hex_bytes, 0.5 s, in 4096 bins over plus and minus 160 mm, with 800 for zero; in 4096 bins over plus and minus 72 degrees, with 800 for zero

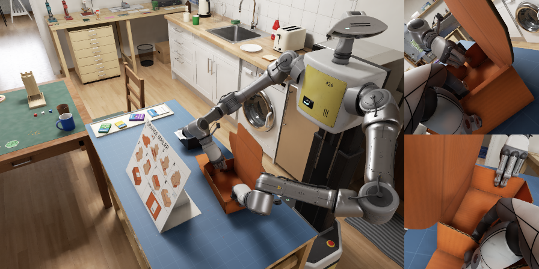R 95 954 1040, 34 93 14, 30 3 -95, 0, tips 18 39 121, 20 60 122, 7 49 69, -11 46 61. L 150 942 801, -12 97 22, 32 24 -92, 3, tips 17 -43 133, 25 -63 135, 6 -63 134, -11 -47 60. Base. Camera 992, -1 59 81, 100 1 0

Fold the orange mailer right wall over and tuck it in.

7B779958E7EA6237BDBA87DA7478077D78D680C7F87F98678017EC8698057FB7FE800800800FEF800800800800800800800800800800800800800800800
